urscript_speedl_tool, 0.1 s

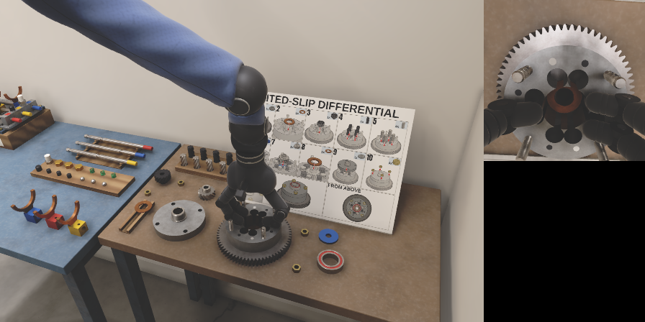R -8 668 709, 0 100 1, -93 0 37, 41, tips 0 -33 159, 15 30 161, -15 30 160. Base. Camera 1524, -3 57 82, 100 6 0

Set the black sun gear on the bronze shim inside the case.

speedl(in_tool([0.000, 0.000, 0.000, 0.00, 0.00, 0.00]), a=5)
rq_move(175)
set_thumb([0.000, 0.000, 0.000])
set_index([0.000, 0.000, 0.000])
set_middle([0.000, 0.000, 0.000])
set_base([0.000, 0.000, 0.00])
